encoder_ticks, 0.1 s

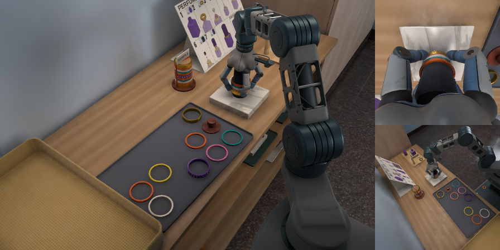R joints 54 -16 34 82 0 64 -83, 508 -418 69, 0 0 -100, 72 70 0, 65, tips 0 -42 157, 41 0 157, 0 42 157, -43 0 157. Torso joints 514. Base. Camera 56 508 843, 44 -57 -69, -81 -59 -2
2667,1871,2437,2976,2049,2779,1102,65,0,-42,157,41,0,157,0,42,157,-43,0,157,514,0,0,2048

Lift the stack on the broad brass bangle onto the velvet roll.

2667,1871,2436,2976,2049,2779,1103,64,0,-43,157,42,0,157,0,43,157,-44,0,157,514,0,0,2048
